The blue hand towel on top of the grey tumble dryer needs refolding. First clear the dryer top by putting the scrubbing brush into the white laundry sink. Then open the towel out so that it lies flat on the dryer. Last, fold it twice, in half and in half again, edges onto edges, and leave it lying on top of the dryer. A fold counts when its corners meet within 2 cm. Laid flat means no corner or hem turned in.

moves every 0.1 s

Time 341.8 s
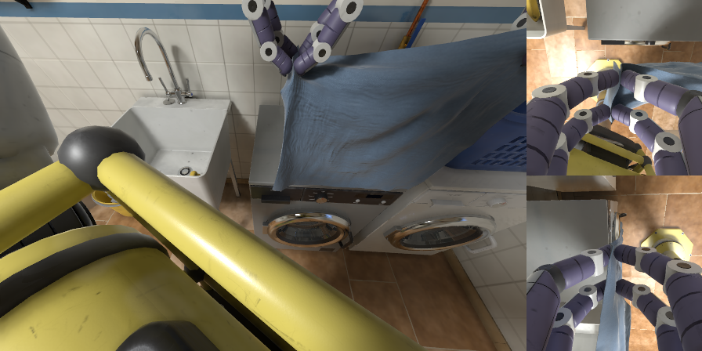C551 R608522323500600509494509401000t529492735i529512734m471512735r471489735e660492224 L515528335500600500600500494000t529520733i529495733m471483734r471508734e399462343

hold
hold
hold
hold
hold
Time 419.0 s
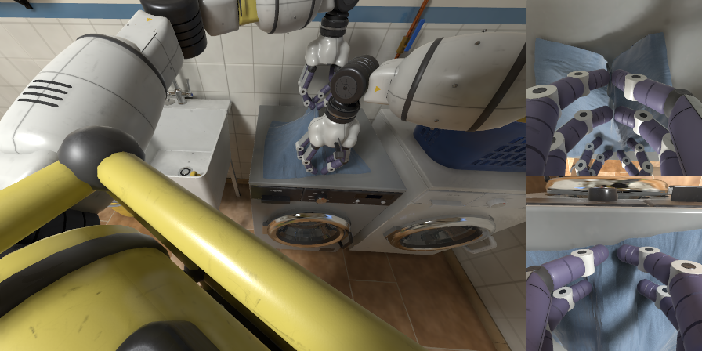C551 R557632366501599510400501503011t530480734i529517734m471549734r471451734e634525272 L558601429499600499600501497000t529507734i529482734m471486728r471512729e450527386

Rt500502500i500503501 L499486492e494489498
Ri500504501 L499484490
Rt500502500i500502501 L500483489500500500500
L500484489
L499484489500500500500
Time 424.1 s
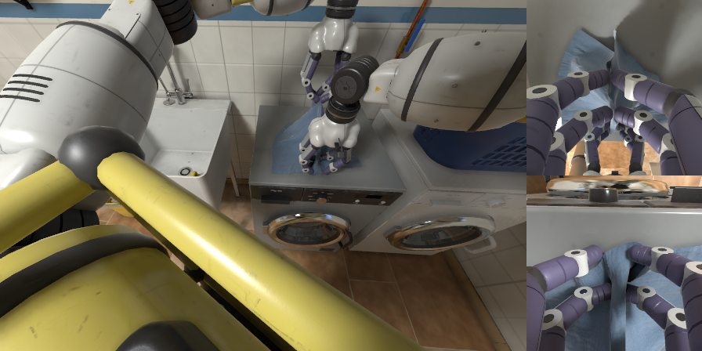C551 R557632366501599510400501503035t529472734i529533733m471513725r471488724e634526272 L558589420500600500600500497000t529507734i529482734m471486728r471512729e446519384

R499497497t501491500 L500498500
R498490494500500500500t500487500 L500496501
R497482491499500500500t500491501 L499495502
R496476490498500501500 L499494502
R496473491 L498493502
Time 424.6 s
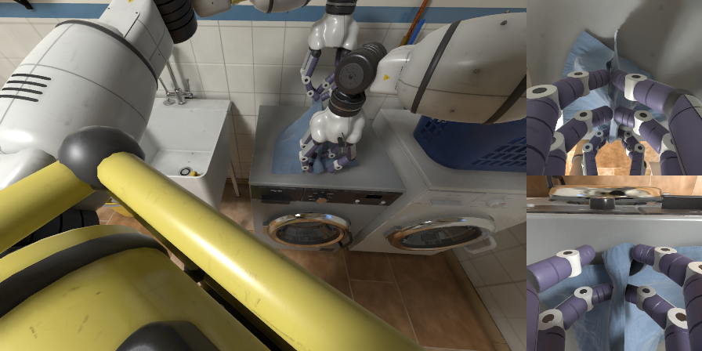C551 R556624362500600509400500503052t530461735i529538735m471513724r471488724e635522270 L557587421500600500600500497000t529507734i529482734m471486728r471512729e446518384

R496472491498500500500 L498492503
R495471492498500500500 L497491503
R495469493497500500500t500501500 L496491504
R495468494 L496490505
R493466495498500500500 L494490506
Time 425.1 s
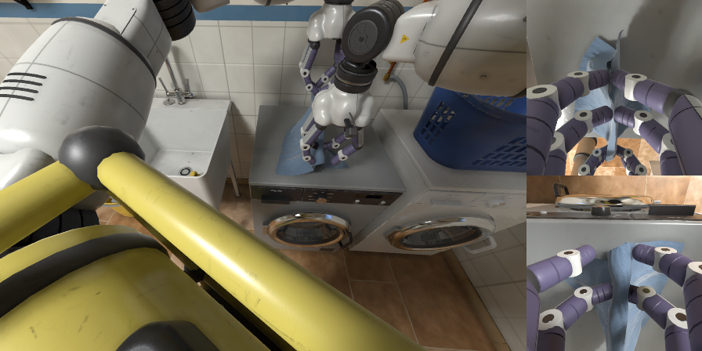C551 R553607358500600506400500503051t530461735i529538735m471513724r471488724e634514267 L555581423500600500600500497000t529507734i529482734m471486728r471512729e446516383

R491465497498500500500 L491489506
R489467499497500500500 L489489507
R485467501 L486488509
R482470502498500500500 L483488509
R480471503498500500500 L480488508
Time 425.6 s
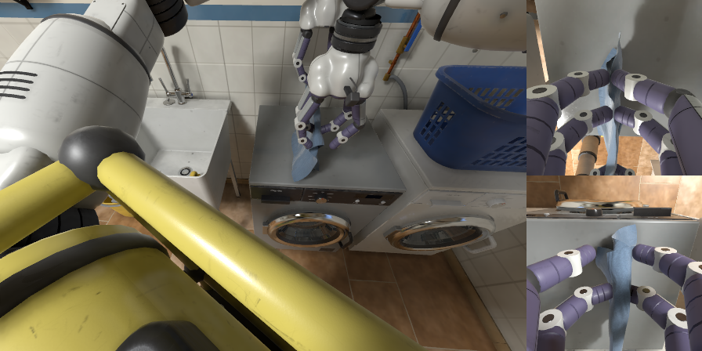C551 R546589358499600503400499504051t530462735i529538735m471513724r471488724e626506268 L548575427500600500600500497000t529507734i529482734m471486728r471512729e442514384

R478472505 L479489508
R478474505499500499500 L478490509
R480477505499500499500 L480491508499500500500
R485483504499500500500 L485493505e489495499
R491490503 L491496504
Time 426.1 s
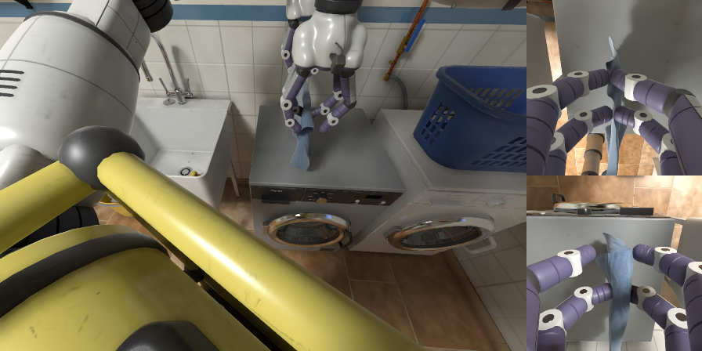C551 R536577360500600500400500503051t530462735i529538735m471513724r471488724e614502271 L538571431501600499600499497000t529507734i529482734m471486728r471512729e433513384

R497496501
hold
R500500499 L500500500
hold
hold
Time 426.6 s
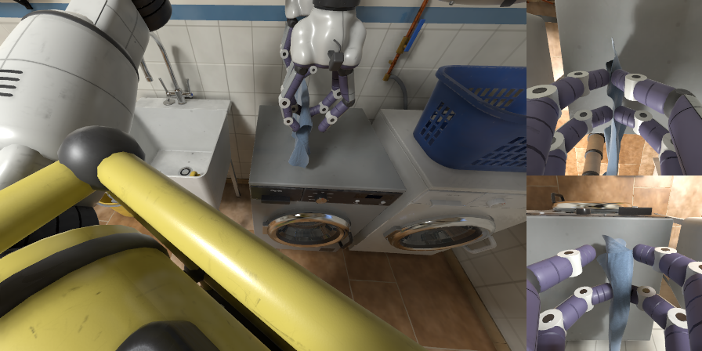C551 R535576360500600500400500503051t530462735i529538735m471513724r471488724e613501272 L537570431500600499600500497000t529507734i529482734m471486728r471512729e433512384

hold
hold
hold
R500500500
hold
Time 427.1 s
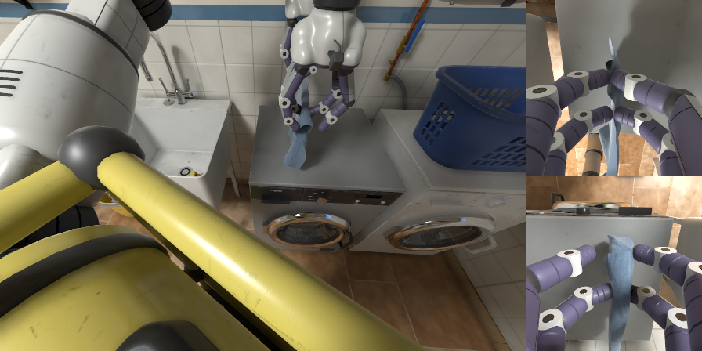C551 R535576360500600500400500503051t530462735i529538735m471513724r471488724e613501271 L538570431500600499600500497000t529507734i529482734m471486728r471512729e433512384

hold
hold
hold
hold
hold
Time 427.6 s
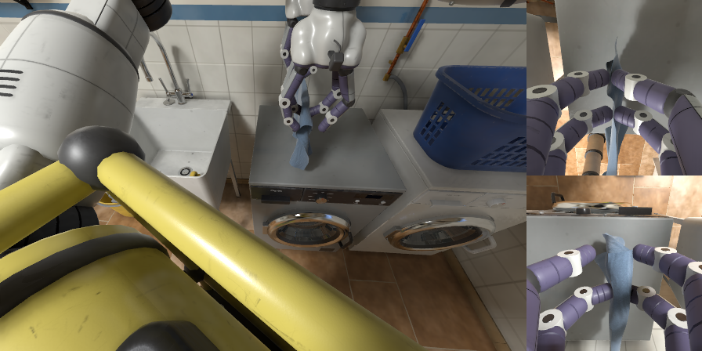C551 R535576360500600500400500503051t530462735i529538735m471513724r471488724e613501272 L538570431500600499600500497000t529507734i529482734m471486728r471512729e433512384

hold
hold
hold
hold
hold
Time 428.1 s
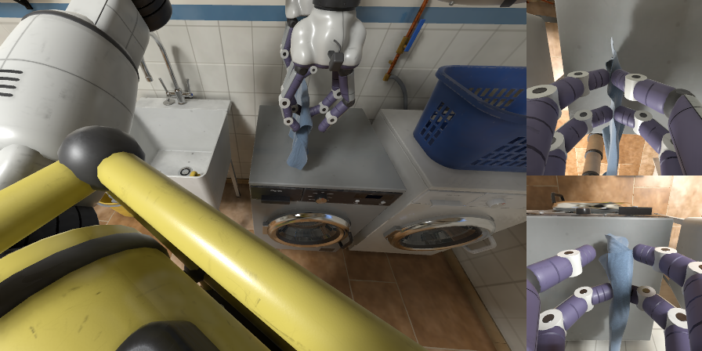C551 R535576360500600500400500503051t530462735i529538735m471513724r471488724e613501271 L538570431500600499600500497000t529507734i529482734m471486728r471512729e433512384

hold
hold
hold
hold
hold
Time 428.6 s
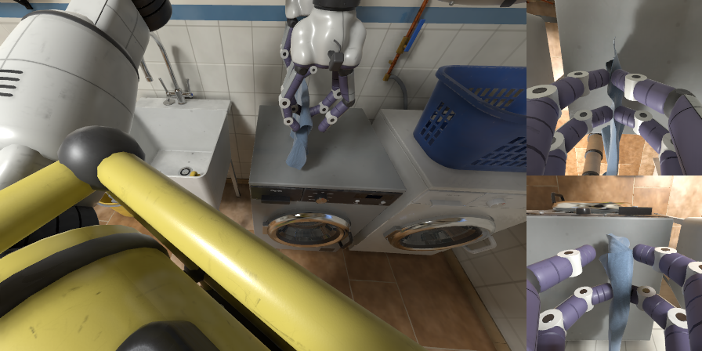C551 R535576360500600500400500503051t530462735i529538735m471513724r471488724e613501271 L538570431500600499600500497000t529507734i529482734m471486728r471512729e433512384

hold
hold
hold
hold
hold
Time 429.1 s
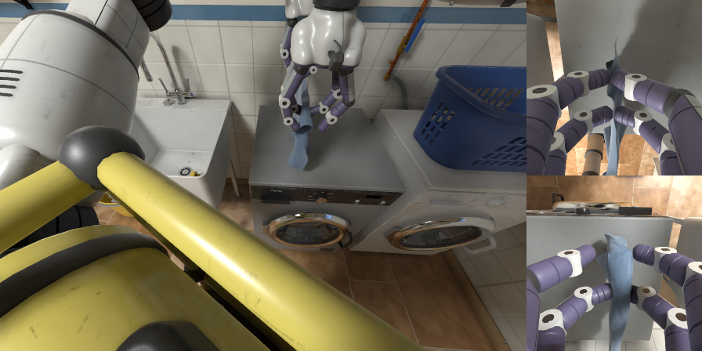C551 R535576360500600500400500503051t530462735i529538735m471513724r471488724e613501271 L538570431500600499600500497000t529507734i529482734m471486728r471512729e433512384

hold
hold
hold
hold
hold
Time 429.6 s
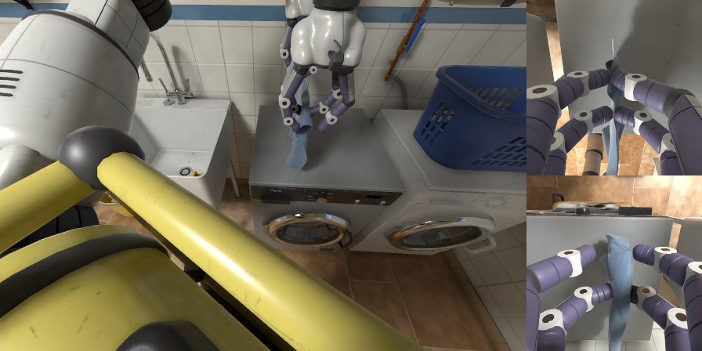C551 R535576360500600500400500503051t530462735i529538735m471513724r471488724e613501271 L538570431500600499600500497000t529507734i529482734m471486728r471512729e433512384

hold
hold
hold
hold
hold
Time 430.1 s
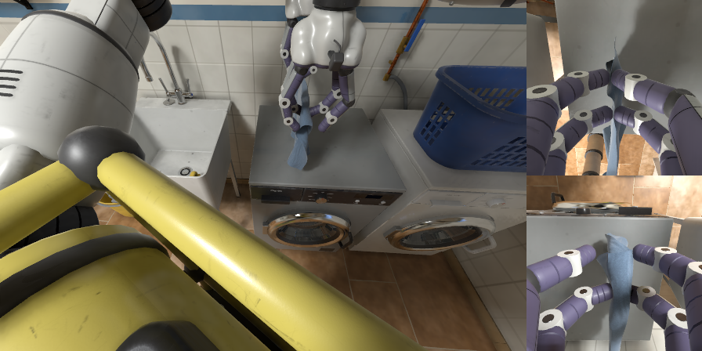C551 R535576360500600500400500503051t530462735i529538735m471513724r471488724e613501271 L538570431500600499600500497000t529507734i529482734m471486728r471512729e433512384

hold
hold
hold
R501500500
R504500499 L503499499
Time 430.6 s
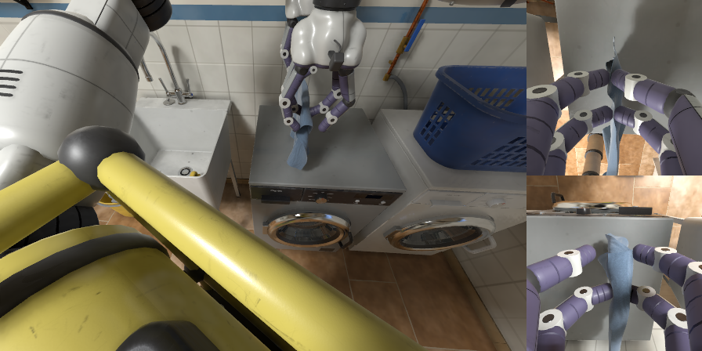C551 R535576360500600500400500503051t530462735i529538735m471513724r471488724e613501271 L538570431500600499600500497000t529507734i529482734m471486728r471512729e433512384

R508500498 L508499498501500499500
R516501496500500499500 L516499496501500498500
R523501495500500498500 L523499495501500497500
R531502493500501498500 L532499493502500496500
R538502492499501498500 L538499491503500495500
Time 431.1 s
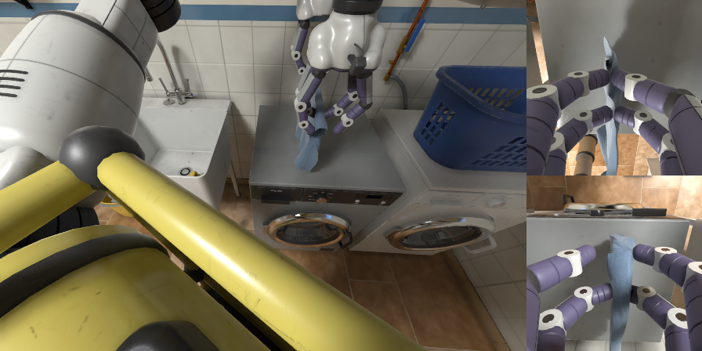C551 R548577357503600500400503504051t530462735i529538735m471513724r471488724e620501268 L550570428506600501600495497000t529507734i529482734m471486728r471512729e438512383

R541502491499500498500 L542498489503501495500
R541502491500500497500 L542498490503501494500
R541503491500501497500 L542499490502500494500
R542502491499501496500 L542499490502500493500
R543502491 L543499490503501493500e518498494
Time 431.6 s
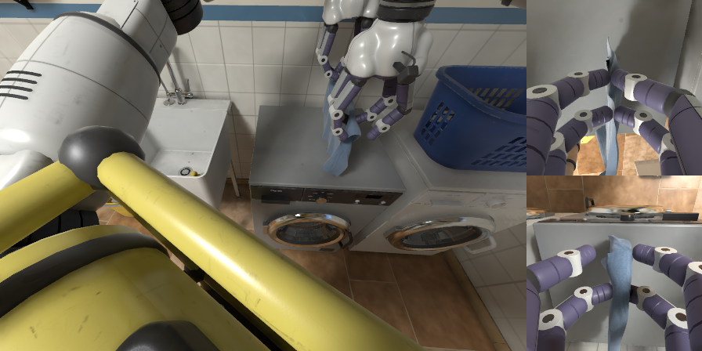C551 R570579353507600500400507505051t530462735i529538735m471513724r471488724e634501259 L574569423515599505599485495000t529507734i529482734m471486728r471512729e451513381

R543502491499501497500 L543499490503501493500
R543503490499501496500 L543497489503500493500
R542503491500501496500 L543498490503500493500
R541503491500500497500 L542498490503501493500
R541502491499500496500 L542498490503501493500
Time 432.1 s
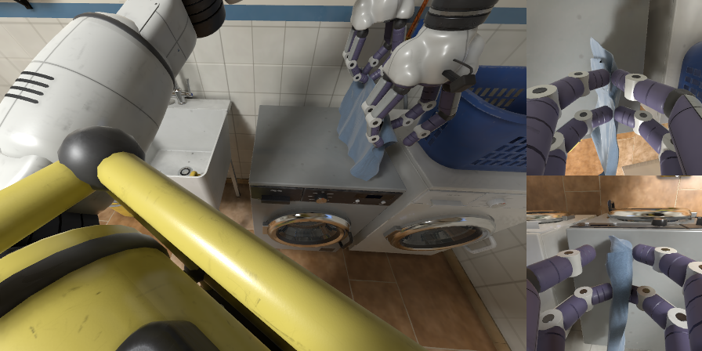C551 R594580347512599500401512505051t530462735i529538735m471513724r471488724e646502249 L597568417525596508597475493000t529507734i529482734m471486728r471512729e465513376

R541502491499501496500 L541499490503500493500
R539503491 L540500491503500494500
R534502492500500497500e512498485 L534499492503500495500
R526501494500500497500 L527498494502500495500
R516500496 L516498497502500496500
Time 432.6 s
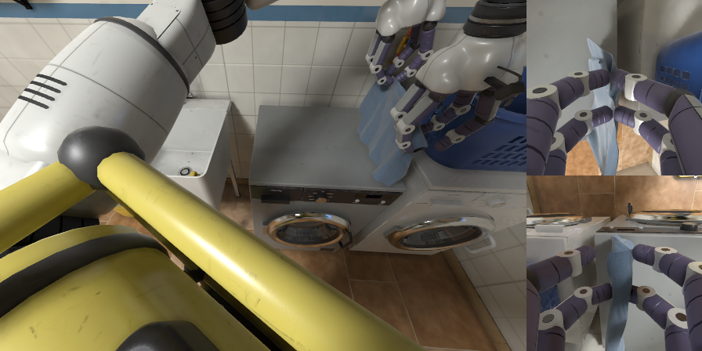C551 R612581343516599499401516506051t530462735i529538735m471513724r471488724e655502241 L616567413533594512594468493000t529507734i529482734m471486728r471512729e477515371

R510501498 L510499499
L505500500501500498500
hold
hold
L499499500
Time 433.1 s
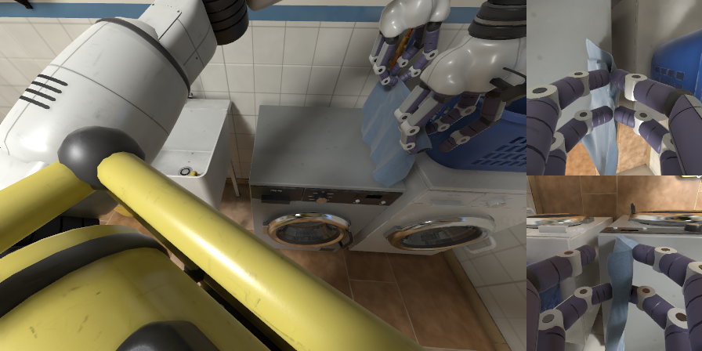C551 R614581343517599499402517506051t530462735i529538735m471513724r471488724e656502240 L618567412535593513594466492000t529507734i529482734m471486728r471512729e478515371

hold
hold
hold
hold
hold
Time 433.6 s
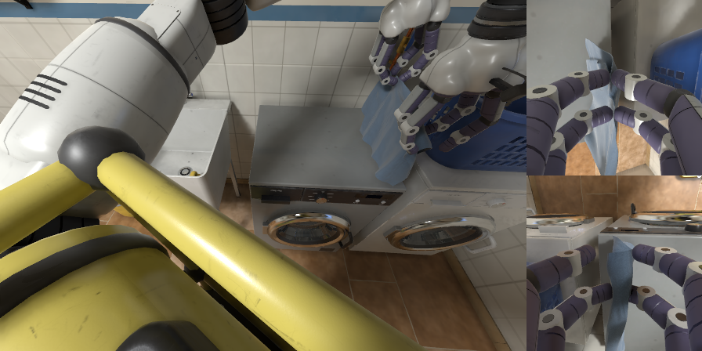C551 R614581343517599499402517506051t530462735i529538735m471513724r471488724e655502240 L618567412535593513594466492000t529507734i529482734m471486728r471512729e478515371

hold
hold
hold
hold
hold
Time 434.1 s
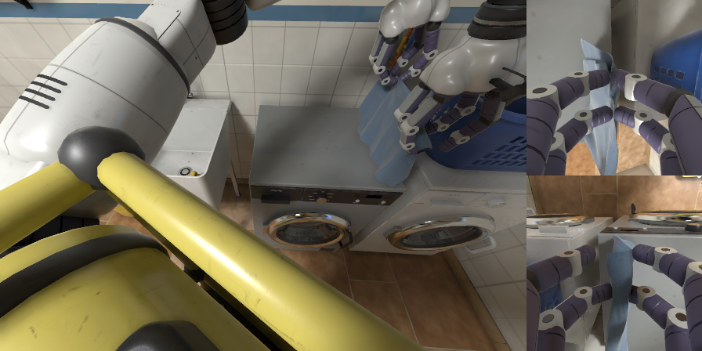C551 R614581343517599499402517506051t530462735i529538735m471513724r471488724e655502240 L618567412535593513594466492000t529507734i529482734m471486728r471512729e478515371

hold
hold
hold
hold
hold
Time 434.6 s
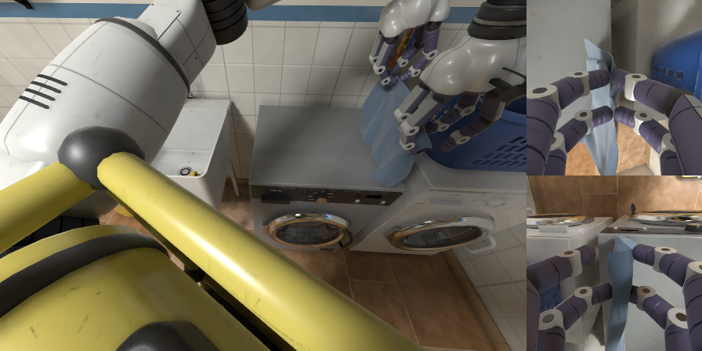C551 R614581343517599499402517506051t530462735i529538735m471513724r471488724e655502240 L618567412535593513594466492000t529507734i529482734m471486728r471512729e478515371

hold
hold
hold
hold
R497502500500500499500 L496503501
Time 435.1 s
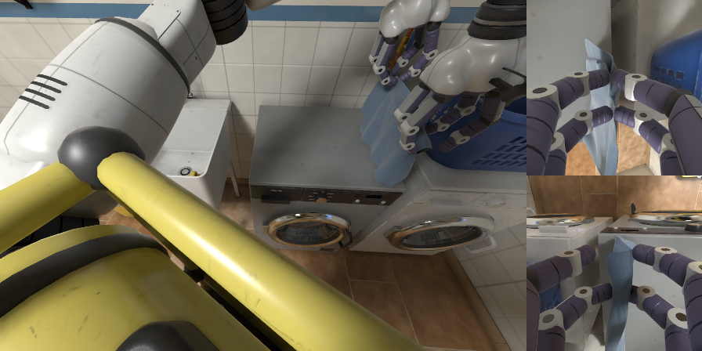C551 R614581343517599499402517506051t530462735i529538735m471513724r471488724e655502240 L618567412535593513594466492000t529507734i529482734m471486728r471512729e478515371

R492506500 L490506501500500499500
R484511501499499498500 L481511502499500498500
R479515501499499498500 L474516502499499498500e463503519
R476518502500499497500 L471519503498499498500e460504518
R477519501500499497500 L470520502498500498500
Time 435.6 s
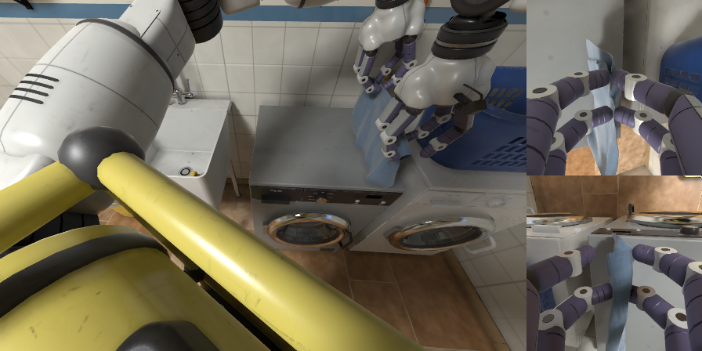C551 R604589344521598499402521505051t530462735i529538735m471513724r471488724e651503245 L606575413537592513593463494000t529507734i529482734m471486728r471512729e463516378

R477520500499499498500 L471521502498500498500
R478520501499499499500 L472523503497499498500
R479520501500498499500 L473523502
R479520501500498499500 L473523502497500499500
R479520501500499499500 L474522502498499499500
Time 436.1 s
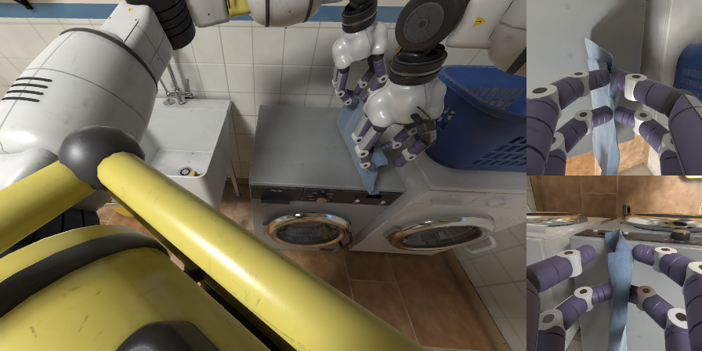C551 R592600344525597498403525502051t530462735i529538735m471513724r471488724e645505253 L591587414541591511591459496000t529507734i529482734m471486728r471512729e443522386

R478520502499499499500 L473523503498499499500
R479520501499499499500 L474524502497499499500
R479520501500499499500 L473524502
R479520501500498499500 L473524502498499499500
R480519500500498498500 L474522502497499499500
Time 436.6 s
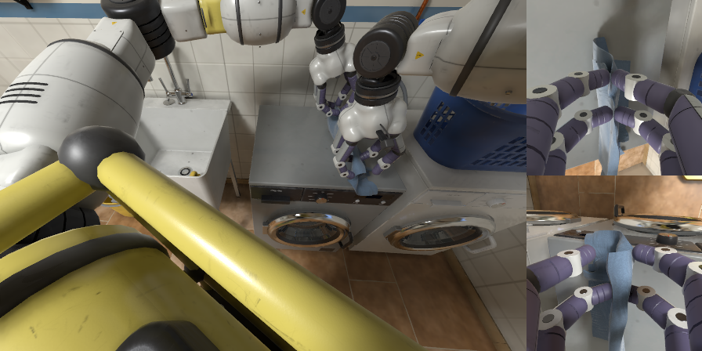C551 R581611345528596498404528500051t530462735i529538735m471513724r471488724e638508261 L578600415543590510590457499000t529507734i529482734m471486728r471512729e426529390

R480518500500499498500 L474523502497499499500e472510503
R480517501500499499500 L475523502497499499500
R481515501499498499500 L476522502497500499500
R481515501499498498500 L476522502496500499500
R481516501 L475523503496499499500
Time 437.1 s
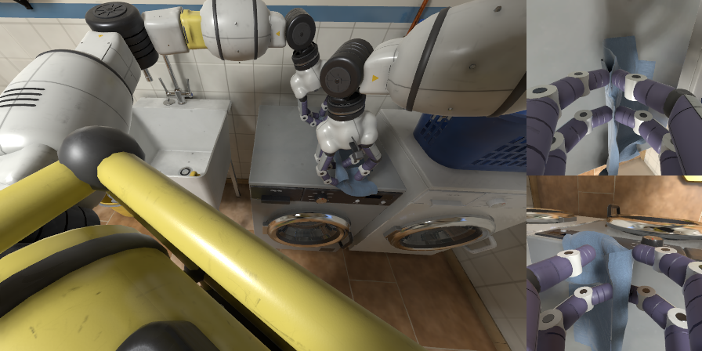C551 R571620345532595497405532497051t530462735i529538735m471513724r471488724e629512269 L564612416545589505589455503000t529507734i529482734m471486728r471512729e411536392

R481515501500499498500 L475523503497499499500
R483514501500498498500 L477521502497499499500
R481514501 L476522501496499499500
R483512501500499499500 L478520502496500499500
R484510501 L481518502497500498500
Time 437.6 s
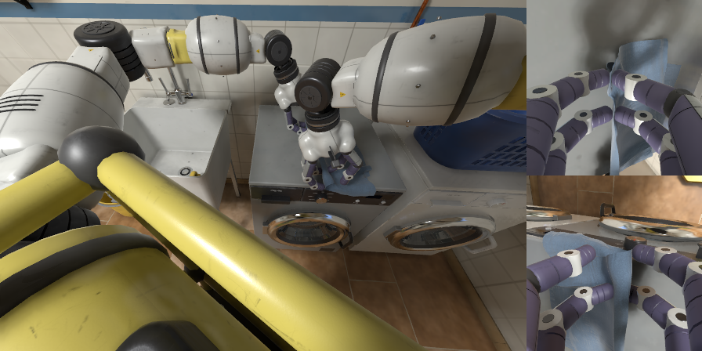C551 R561627346535594497406535495051t530462735i529538735m471513724r471488724e620515276 L552623417548588501588452507000t529507734i529482734m471486728r471512729e397545392

R484508501 L482517501497500498500
R486507501 L484515502497500499500
R489506501500499500500 L487512502498500499500e489505498
R492504500 L491508501498500499500
R495502499 L495504500
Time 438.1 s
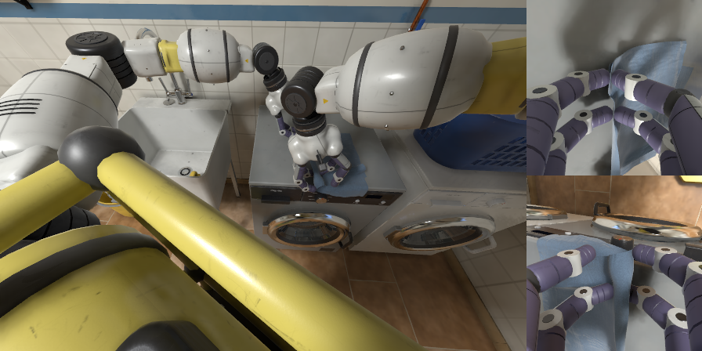C551 R555631347535593497407535494051t530462735i529538735m471513724r471488724e614517279 L545630417550586497586450509000t529507734i529482734m471486728r471512729e389550390

L498502501
hold
hold
hold
hold
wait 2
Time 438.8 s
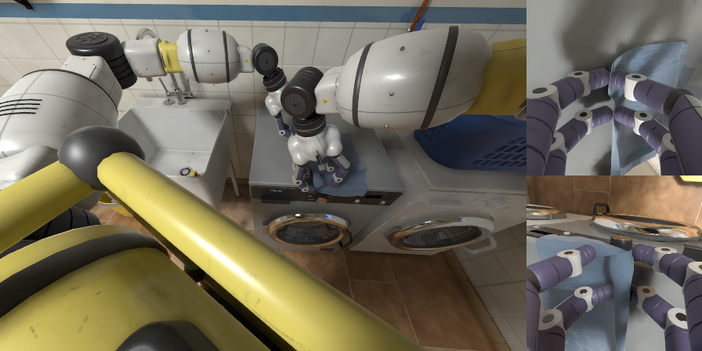C551 R555631347535594497406535494051t530462735i529538735m471513724r471488724e614517279 L545630417550587497586450509000t529507734i529482734m471486728r471512729e389550390

R502498500500500501500 L502497500501500500500
R505495500 L506493500501500501500
R510491500501500501500 L511487499502500502500
R514487500501500502500 L516481499502500502500
R518483500500501503500 L522476499503500503500
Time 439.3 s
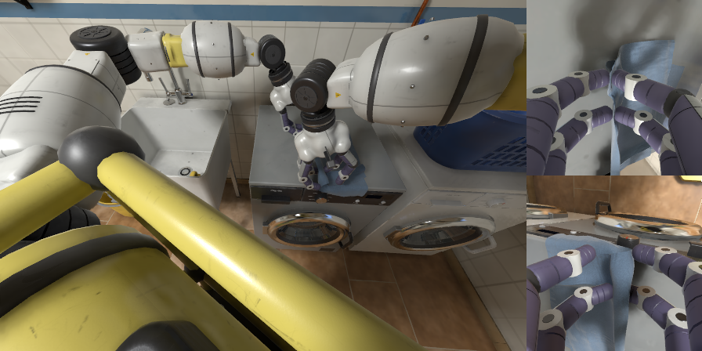C551 R560626347533594498406533494051t530462735i529538735m471513724r471488724e619516277 L550624417548588499587452508000t529507734i529482734m471486728r471512729e394547391

R522480500500501503500 L526472500504500504500
R523480500500501503500 L528469499504501504500e535477502
R523479500501500503500 L528468499504500504500e534475500
R523479500501501503500 L527469499505500503500e535477499
R524478501501501503500 L528469499505500503500e533477497
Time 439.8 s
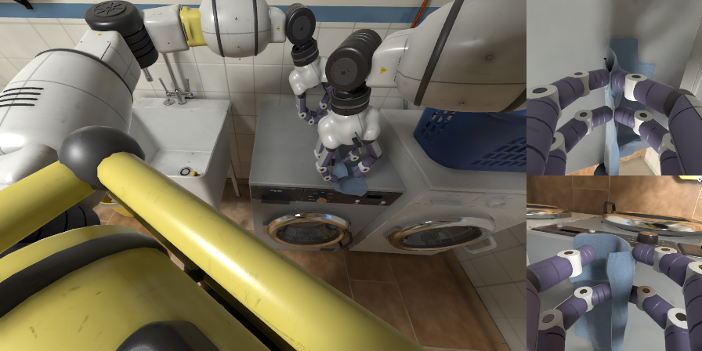C551 R571615347527596499404527496051t530462735i529538735m471513724r471488724e631511268 L565608417542591505591458504000t529507734i529482734m471486728r471512729e411536392

R524479501500501502500 L527470500504500503500
R523479501500501502500 L528470500504500503500
R522479501500501502500 L527473500504500502500
R522479502500501502500 L527473501504500502500
R522478502 L526473502
